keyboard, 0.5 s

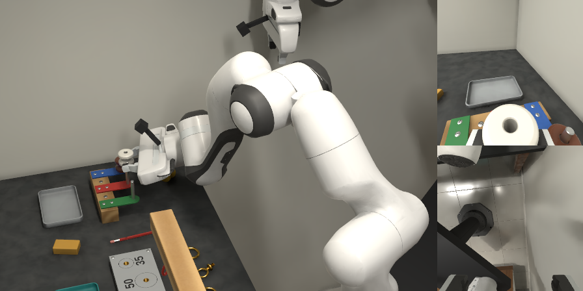R 151 795 1723, -3 100 -1, -19 1 98, 80. L -234 1039 1574, -97 25 -4, -5 -2 100, 39. Camera 1153, 0 53 85, 100 0 0

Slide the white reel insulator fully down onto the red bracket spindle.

L> a1 f6 k1 x39
